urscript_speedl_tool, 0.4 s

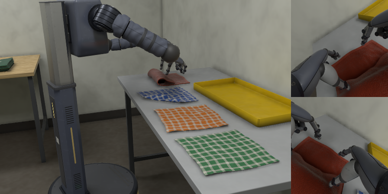R 167 465 1850, -9 98 20, 94 2 34, 90, tips 15 -7 125, 23 96 127, 6 101 125, -10 40 66, -22 39 59. L 139 464 1987, 2 98 -22, -99 -1 -14, 93, tips 15 7 124, 24 -101 125, 6 -101 125, -10 -40 66, -21 -39 60. Base. Camera 530, -1 32 95, 100 4 0

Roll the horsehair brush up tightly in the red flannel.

speedl(in_tool([0.014, -0.041, -0.021, -0.15, -0.02, -0.01]), a=5) # right
rq_move(16) # right
set_thumb([0.000, 0.000, 0.000]) # right
set_index([0.000, 0.000, 0.000]) # right
set_middle([0.000, 0.000, 0.000]) # right
set_ring([0.000, 0.000, 0.000]) # right
set_little([0.000, 0.000, 0.000]) # right
speedl(in_tool([0.013, 0.042, -0.019, 0.14, -0.02, 0.06]), a=5) # left
rq_move(9) # left
set_thumb([0.000, 0.000, 0.000]) # left
set_index([0.000, 0.000, 0.000]) # left
set_middle([0.000, 0.000, 0.000]) # left
set_ring([0.000, 0.000, 0.000]) # left
set_little([0.000, 0.000, 0.000]) # left
set_base([0.000, 0.000, 0.000])
